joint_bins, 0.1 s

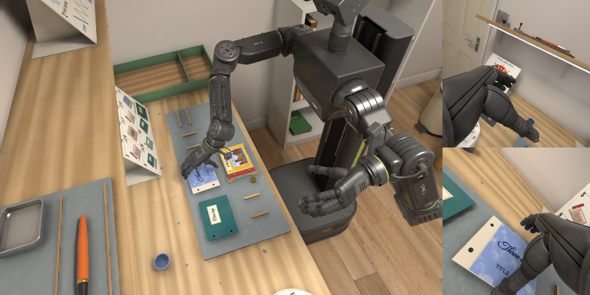R joints 95 1 -114 78 59 -61 90, 580 83 47, 1 0 -100, 100 5 1, 81, tips 13 -23 96, 17 102 97, 3 102 98, -11 102 95, -24 99 77. L joints -10 65 69 123 79 -79 81, 397 455 410, 72 -56 -41, -64 -76 -8, 81, tips 13 10 103, 18 -89 104, 3 -90 105, -11 -90 102, -24 -88 86. Torso joints 634. Base. Camera 631 736 946, -13 -63 -76, -95 29 -7

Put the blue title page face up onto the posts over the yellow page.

126 127 127 126 126 129 129 255 128 128 128 128 128 128 128 128 128 128 128 128 128 128 128 128 128 128 128 128 128 128 255 128 128 128 128 128 128 128 128 128 128 128 128 128 128 128 128 128 128 128
